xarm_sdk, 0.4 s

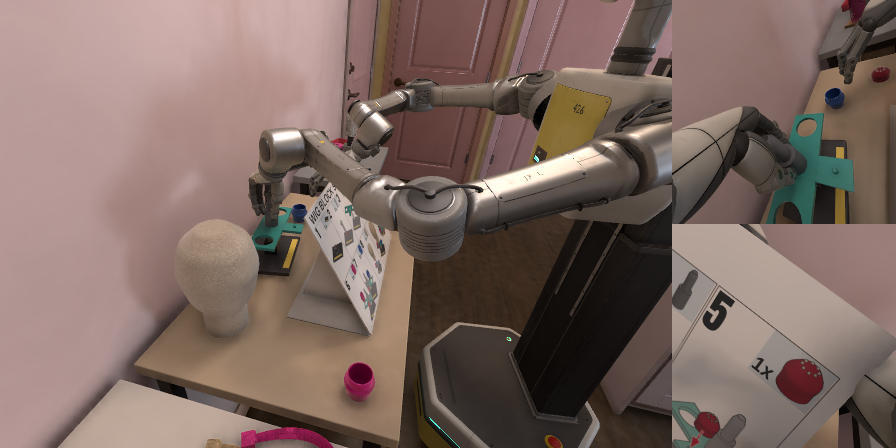R 639 -143 119, 0 9 -100, 100 2 0, 104, tips 8 -19 128, 25 122 129, 6 122 130, -11 123 126. L 791 48 144, 0 1 -100, -65 76 1, 28, tips 16 -33 134, 25 -78 136, 7 -74 135, -11 -69 131. Base. Camera 555 786 558, 7 -86 -50, -99 -11 5
right.set_servo_cartesian([639.3, -143.0, 119.2, 179.9, -5.4, 91.2])
right.set_gripper_position(850)
right.move_thumb(7.7, -19.4, 127.6)
right.move_index(25.4, 122.3, 129.4)
right.move_middle(6.2, 122.2, 130.1)
right.move_ring(-10.8, 122.5, 126.3)
left.set_servo_cartesian([790.7, 47.7, 143.8, 179.7, 0.4, -139.6])
left.set_gripper_position(226)
left.move_thumb(15.6, -32.5, 133.7)
left.move_index(25.3, -78.0, 136.1)
left.move_middle(6.5, -74.4, 135.0)
left.move_ring(-11.1, -68.8, 131.3)
base.move(0.0, 0.0, 0.0)

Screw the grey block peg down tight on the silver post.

right.set_servo_cartesian([639.3, -143.6, 119.2, 179.9, -5.5, 91.2])
right.move_thumb(7.5, -19.2, 127.6)
right.move_ring(-10.8, 121.7, 127.0)
left.set_servo_cartesian([789.6, 46.2, 143.0, 179.9, -0.1, -167.9])
left.set_gripper_position(217)
left.move_thumb(15.5, -32.4, 133.4)
left.move_index(25.9, -78.2, 136.0)
left.move_middle(6.8, -74.7, 135.0)
left.move_ring(-11.1, -69.6, 131.4)
base.move(-0.1, 0.1, 0.0)
